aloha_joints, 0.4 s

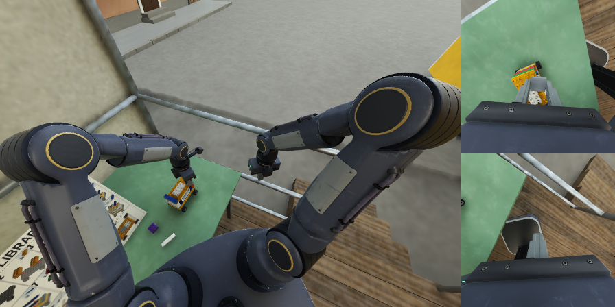R joints -10 12 -19 128 -25 40 18, 329 -263 201, 0 0 -100, -12 -99 0, 0. L joints -22 48 2 99 -29 45 -27, 449 30 150, 0 0 -100, -96 -29 0, 31. Torso joints 538. Base. Camera 44 -26 805, 58 -21 -79, -34 -94 0
[-0.387, 0.838, 0.034, 1.723, -0.499, 0.790, -0.471, 0.28, -0.179, 0.213, -0.326, 2.238, -0.440, 0.700, 0.320, 0.00, 0.538, 0.000, 0.000, 0.000]

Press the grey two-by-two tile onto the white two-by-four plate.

[-0.381, 0.811, -0.088, 1.758, -0.409, 0.730, -0.169, 0.00, -0.180, 0.213, -0.326, 2.238, -0.440, 0.700, 0.321, 0.00, 0.538, 0.000, 0.000, 0.001]
